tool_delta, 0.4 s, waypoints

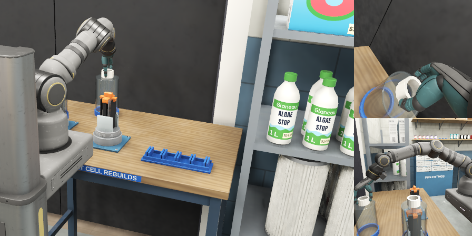R -268 465 1658, 0 100 0, 2 0 100, 44, tips 13 11 104, 18 67 105, 3 68 105. Base. Camera 657, 3 37 93, 100 -8 0

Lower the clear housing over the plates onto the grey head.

R499500495500500500485t502531492i499480496m500487497 B500500500
